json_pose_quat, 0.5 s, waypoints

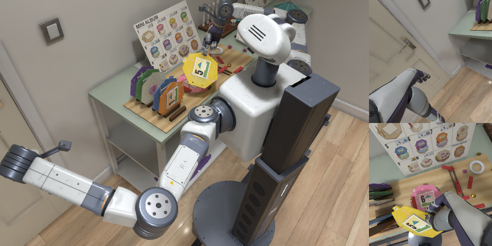R 510 -140 197, -41 62 -67, 68 -28 -68, 0, tips 15 43 123, 24 53 125, 6 53 125, -10 43 56, -22 42 51. L 229 703 223, 0 0 -100, -100 0 0, 96, tips 15 12 123, 21 -106 124, 4 -106 125, -13 -107 122, -28 -104 102. Base. Camera -374 631 925, 55 -41 -72, -58 -81 1
{"right": {"position": [0.510, -0.140, 0.197], "rotation": [0.405, -0.799, -0.444, 0.033], "gripper": 0.000, "thumb": [0.015, 0.043, 0.123], "index": [0.024, 0.053, 0.125], "middle": [0.006, 0.053, 0.125], "ring": [-0.010, 0.043, 0.056], "little": [-0.022, 0.042, 0.051]}, "left": {"position": [0.229, 0.703, 0.223], "rotation": [0.000, -0.707, 0.707, 0.000], "gripper": 0.096, "thumb": [0.015, 0.012, 0.123], "index": [0.021, -0.106, 0.124], "middle": [0.004, -0.106, 0.125], "ring": [-0.013, -0.107, 0.122], "little": [-0.028, -0.104, 0.102]}, "base": [0.000, 0.000, 0.000]}

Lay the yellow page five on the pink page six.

{"right": {"position": [0.549, -0.175, 0.127], "rotation": [0.582, -0.788, -0.191, 0.068], "thumb": [0.024, 0.089, 0.088], "index": [0.016, 0.025, 0.108], "middle": [0.003, 0.027, 0.107], "ring": [-0.010, 0.043, 0.055], "little": [-0.021, 0.041, 0.051]}}
